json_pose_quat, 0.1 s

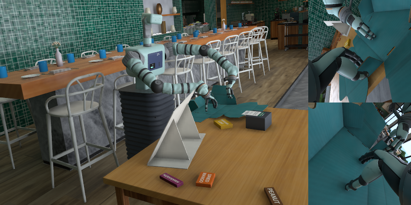R 545 -4 14, 1 1 -100, 25 97 1, 75, tips 13 -5 104, 18 83 105, 4 81 105. L 636 145 67, 24 -5 -97, -1 100 -6, 26, tips 13 -20 104, 18 -59 105, 4 -59 105. Base. Camera 1487 -1825 642, -60 76 -26, 80 60 -10
{"right": {"position": [0.545, -0.004, 0.014], "rotation": [0.006, 0.124, 0.992, 0.006], "gripper": 0.075, "thumb": [0.013, -0.005, 0.104], "index": [0.018, 0.083, 0.105], "middle": [0.004, 0.081, 0.105]}, "left": {"position": [0.636, 0.145, 0.067], "rotation": [0.123, -0.010, 0.992, -0.026], "gripper": 0.026, "thumb": [0.013, -0.020, 0.104], "index": [0.018, -0.059, 0.105], "middle": [0.004, -0.059, 0.105]}, "base": [0.000, 0.000, 0.000]}

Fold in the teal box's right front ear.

{"right": {"position": [0.544, -0.006, 0.001], "rotation": [-0.001, 0.123, 0.992, -0.010], "gripper": 0.076, "thumb": [0.013, -0.003, 0.105], "middle": [0.003, 0.087, 0.107]}, "left": {"position": [0.638, 0.145, 0.066], "rotation": [0.122, -0.010, 0.992, -0.027], "gripper": 0.025, "thumb": [0.013, -0.022, 0.104], "index": [0.018, -0.057, 0.105], "middle": [0.004, -0.057, 0.105]}}
